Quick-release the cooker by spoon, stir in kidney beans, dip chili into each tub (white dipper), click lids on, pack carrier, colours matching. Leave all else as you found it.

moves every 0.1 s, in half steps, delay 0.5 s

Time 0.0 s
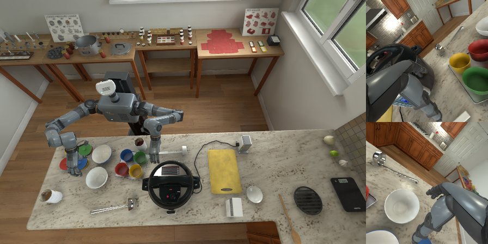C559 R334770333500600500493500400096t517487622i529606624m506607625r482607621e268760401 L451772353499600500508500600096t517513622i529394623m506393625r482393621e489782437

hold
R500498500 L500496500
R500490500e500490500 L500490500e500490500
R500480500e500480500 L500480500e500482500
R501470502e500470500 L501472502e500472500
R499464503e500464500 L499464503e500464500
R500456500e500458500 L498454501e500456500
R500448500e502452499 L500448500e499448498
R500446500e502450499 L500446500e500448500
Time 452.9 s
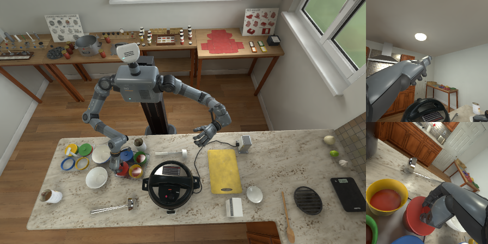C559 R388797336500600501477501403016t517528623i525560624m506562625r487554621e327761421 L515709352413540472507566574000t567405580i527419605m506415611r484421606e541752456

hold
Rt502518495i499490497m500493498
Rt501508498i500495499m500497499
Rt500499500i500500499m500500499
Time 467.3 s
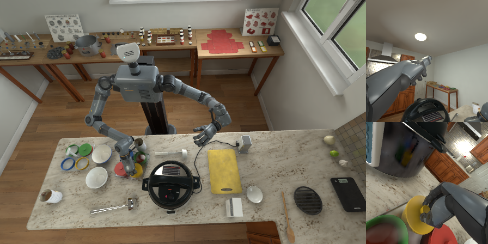C559 R412797333500600499529500404016t517529623i525563624m506561625r487555621e335759413 L515709352413540472507567574000t567405580i527419605m506415611r484421606e540751456

R497526499
R497528499
R497530499
hold
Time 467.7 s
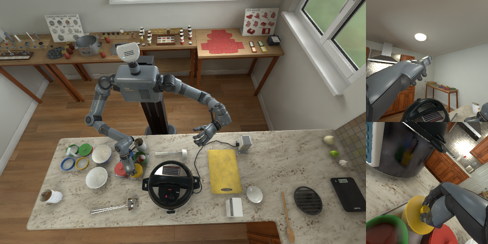C559 R413797333500600499529499404016t517529623i525563624m506561625r487555621e335759413 L515709353413540472507567574000t567405580i527419605m506415611r484421606e540751456

hold
R500504494
hold
R500504496
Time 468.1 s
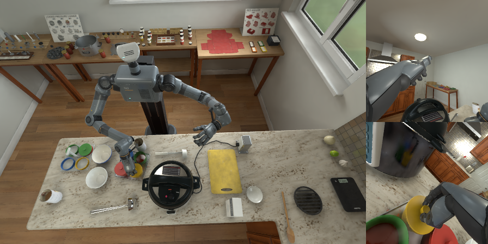C559 R413797333500600499529499404016t517529623i525563624m506561625r487555621e336759413 L515709353413540472507567574000t567405580i527419605m506415611r484421606e540751456

hold
hold
R500500500
hold
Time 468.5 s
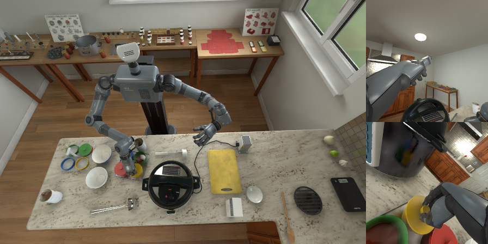C559 R413797333500600500529500404016t517529623i525563624m506561625r487555621e336759413 L515709353413540472507567574000t567405580i527419605m506415611r484421606e540752456

hold
hold
Rt501517495i499490497m500494497
Rt500508498i500495499m500497499
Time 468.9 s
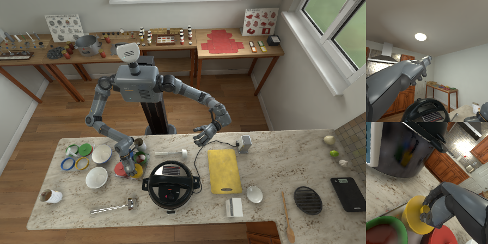C559 R413797333500600500529500404016t517529623i525563624m506561625r487555621e336759413 L515709352413540472507567574000t567405580i527419605m506415611r484421606e541751456

Rt500499500i500501500m500501500
Rt500499500r500501500
Rt500499500i500501500m500502500r500502500
Rt500498500i500502500m500502500r500503500
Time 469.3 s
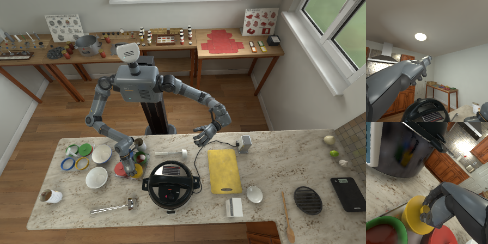C559 R413797333500600500529500404016t517529623i525563624m506561625r487555621e336759413 L515709352413540472507567574000t567405580i527419605m506415611r484421606e541751456

Rt500496500i500504500m500504500r500505500
Rt500490500i501510500m500511500r499515500
Rt500486500i501510500m500513500r499513500
Rt500487500r499510500
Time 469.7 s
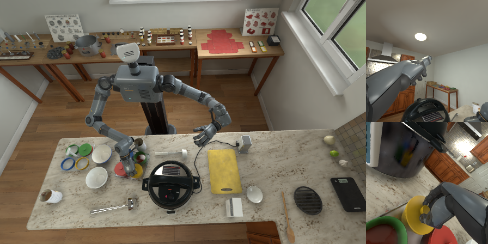C559 R413797333500600500529500404020t517527623i525564625m506562625r487556621e336759413 L515709352413540472507567574000t567405580i527419605m506415611r484421606e540751456

Rt500491500r499508500
Rt500498500i500501500
Rt500504500
R497488503t500506500
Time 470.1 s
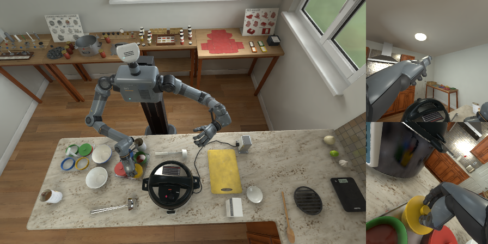C559 R413797333500600500529500404034t517521623i526572625m506571625r486567621e336759413 L515709352413540472507567574000t567405580i527419605m506415611r484421606e540751456

R494472507502500499500t500504500i500499500m500499499
R481456512507504502500t500503500i500501500m500500499
R461448517516506503500
R441452525524510502500i500501500
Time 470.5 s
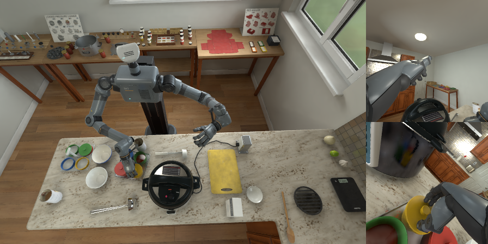C559 R413797333500600500529500404049t517511623i526576625m506577625r485577621e336759413 L515709352413540472507567574000t567405580i527419605m506415611r484421606e540751456

R424460531529512502500
R415466536530512501500
R414470537528512500500
R412478540521510499500e446482533
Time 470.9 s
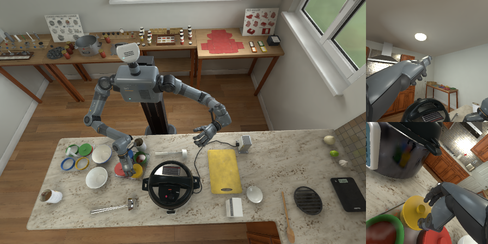C559 R410791335499600503527503404044t517516623i526576625m506577624r485577621e334757413 L515709352413540472507567574000t567405580i527419605m506415611r484421606e540751456

R409484541513508495500
R406494544505506490500
R402502546495504487500
R401510548486502486500
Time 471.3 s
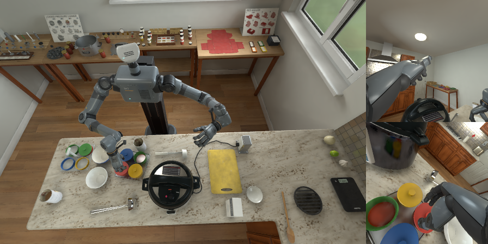C559 R394782342500597523519523405044t517517623i526577625m506577624r485577621e327753414 L515709352413540472507567574000t567405580i527419605m506415611r484421606e540751456

R401514548481502484500
R402518546480500486500
R401520544481498494500
R402522541485496501500
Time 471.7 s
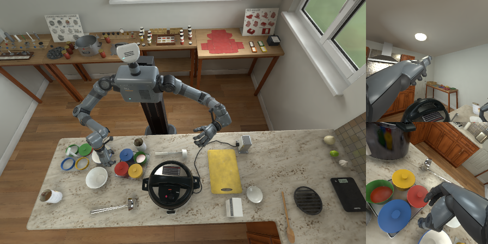C559 R375779351507595529516528405044t517517623i526577625m506577624r485577621e314750425 L515709352413540473507567574000t567405580i527419605m506415611r484421606e540752456

R403524539488494507500
R403526537488494513500
R402524535490494519500
R402524535491494523500
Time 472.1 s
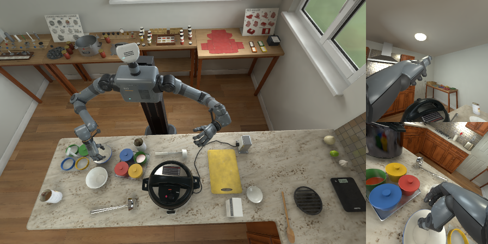C559 R355782361517597516518512402044t517517623i526577625m506577624r485577621e301749452 L515709352413540473508567574000t567405580i527419605m506415611r484421606e540752456

R404524534491492523500
R404524534491492523500
R406524534492492524500
R433518526494496517500
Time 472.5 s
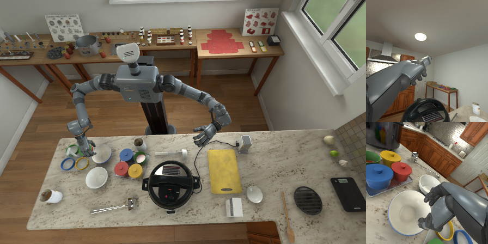C559 R334787368511599506522503402044t517517623i526577625m506577624r485577621e297744474 L515709352413540473507567574000t567405580i527419605m506415611r484421606e540752456

R470508511498498507500
hold
hold
hold
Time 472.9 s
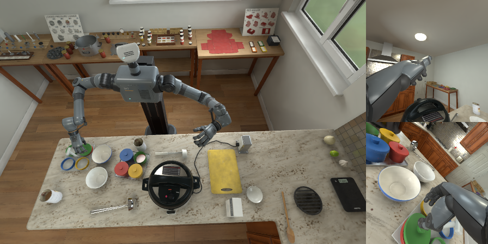C559 R313792375495600499527500404044t517517623i526577625m506577624r485577621e298741487 L515709352413540472507567574000t567405580i527419605m506415611r484421606e540752456

hold
hold
R503498501
hold
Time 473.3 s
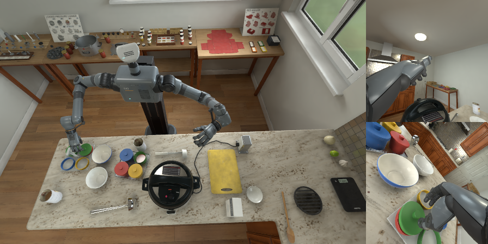C559 R306794377489599497529500404044t517517623i526577625m506577624r485577621e299741491 L515709352413540472507567574000t567405580i527419605m506415611r484421606e540752456

hold
hold
R498530501
R496558501t500503500i500498500r500499500
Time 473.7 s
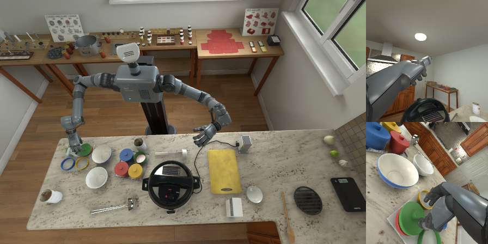C559 R306794377489599497529500404044t517517623i526577625m506577624r485577621e299741491 L515709352413540472507567574000t567405580i527419605m506415611r484421606e541752456

R496560500t500507499i500496499m500499500
R496544500t500501500i500499500m500500501
R497524499t500498500m500499500
Rm500499500
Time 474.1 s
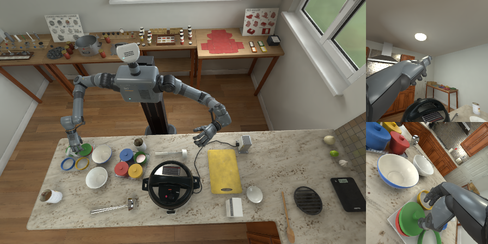C559 R307794377489599497529500404044t517517623i526577625m506577624r485577621e299741491 L515709352413540472507567574000t567405580i527419605m506415611r484421606e541752456

hold
Rt500502500i500497500m500498500r500497500
Rt500504500i500495500m500495500r500495500
R500500500r500495500
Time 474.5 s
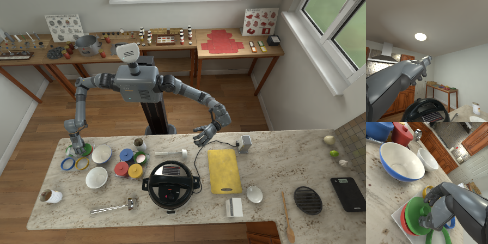C559 R306805377490599497529500404039t517520623i526575624m506577625r485576621e300744490 L515709352413541472507567574000t567405580i527419605m506415611r484421606e541751456

Rt500504500i500495500m500495500r500495500
Ri500495500m500495500r500495500
Rt500503500i500495500m500495500r500495500
Rt500503500i500495500m500495500r500495500
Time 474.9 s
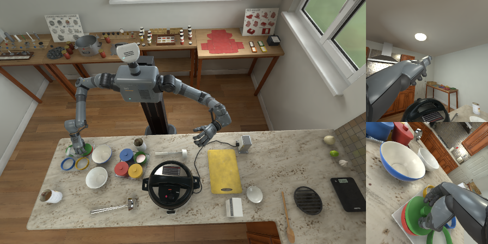C559 R306805377489599497529500404039t517519623i526574625m506575624r485575621e300745490 L515709352413540472507567574000t567405580i527419605m506415611r484421606e541751456

Rt500503500i500495500m500495500r500495500
Rt500503500i500495500m500495500r500495500
Rt500504500i500495500m500495500r500495500
Rt500499500i500495500m500501500r500495500
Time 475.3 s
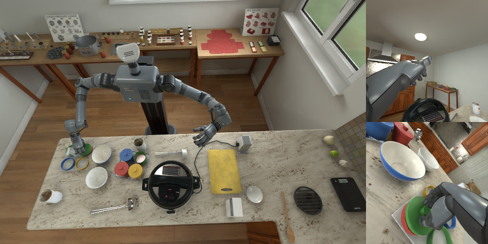C559 R306805377489599497529500404028t517523623i525567625m506568624r486568621e301745490 L515709352413540472507567574000t567405580i527419605m506415611r484421606e541752456

Rt500504499i500498499m500499499r500496500
Rt501513497i500495498m500497498
Rt501515496i500494497m500496498
Rt501513497m500496499
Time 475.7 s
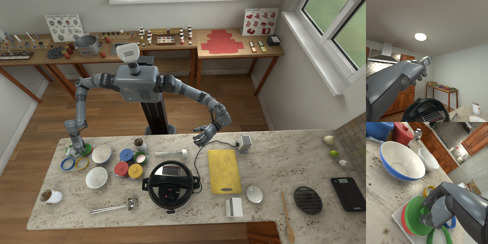C559 R306805377489599497529500404020t517526623i525562625m506563625r486562621e301745490 L515709352413540472507567574000t567405580i527419605m506415611r484421606e541752456

Ri499492497m500494498r500499500
Rt501512497
hold
hold
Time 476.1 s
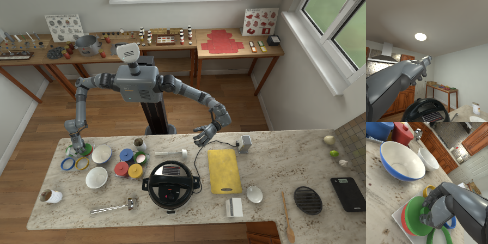C559 R306805377489599497529500404018t517527623i525561625m506563624r487557621e301745490 L515709352413540472507567574000t567405580i527419605m506415611r484421606e541752456

R503474503
R508448505
R522430507
R535424502500502500500
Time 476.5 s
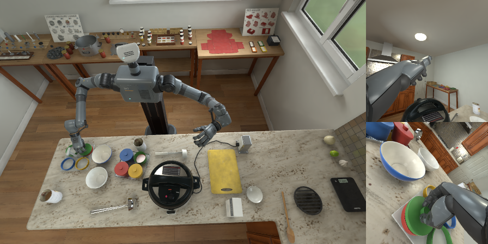C559 R306805377489599497529500404018t517528623i525561624m506563625r487556621e301745490 L515709352413540472507567574000t567405580i527419605m506415611r484421606e541752456

R557436476499504498500
R575456450501506497500i499493498
R582468435501506497500
R585470431501506497500t502514496i499492497m500494498
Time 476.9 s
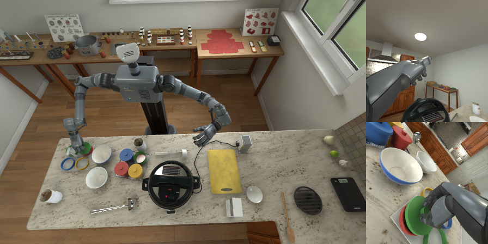C559 R307798378489599497529500404017t517528623i525561624m506563625r487556621e300743491 L515709352413541472507567574000t567405580i527419605m506415611r484421606e541751456

R586470433500506496500t502516496i499490497m500493498
R587468435499506496500t502518495i499489497
R588470439499504496500
R591472442499504496500m500492497
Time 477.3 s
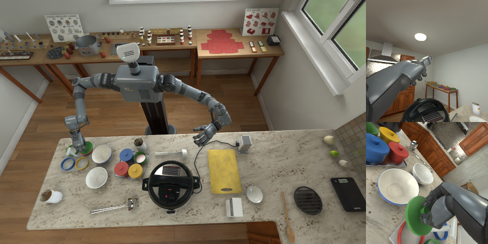C559 R320786372490599498526500403018t517528623i525561624m506563625r487556621e298741486 L515709352413540472507567574000t567405580i527419605m506415611r484421606e540752456

R593478447i499489496
R596486455501500497500
R601494466500496496500
R604498476499494496500
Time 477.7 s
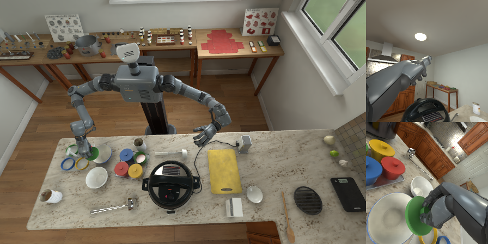C559 R338780358491600499521501402017t517528623i525560625m506563625r487556621e296742465 L515709352413541472507567574000t567405580i527419605m506415611r484421606e541751456

R605504484499492496500t501512497i499493497m500494497
R608508487500490496500
R608512491500486496500m500494498
R609514495500480494500
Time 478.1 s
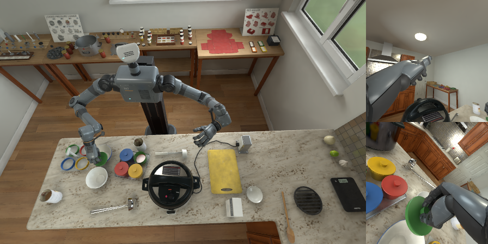C559 R358777347493600500519501402017t517528623i525560625m506563625r487556621e302748444 L515709352413541472507566574000t567405580i527419605m506415611r484421606e541751456

R607518500502472493500t502513497
R599518503502470493500
R562512504500480496500t502515496i499491497m500493497
R520504503499492498500t502517495i499490497
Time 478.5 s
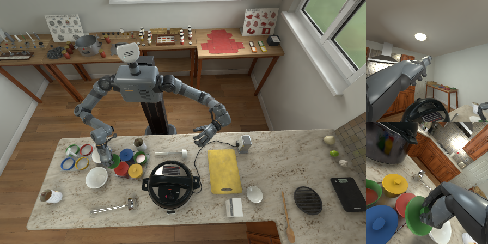C559 R381778344495600500526501403017t517528623i525560624m506563625r487556621e313754430 L515709352413541472507567574000t567405580i527419605m506415611r484421606e541751456

Rt501515495i499491497
Rt501512497i499493498m500494498
hold
hold
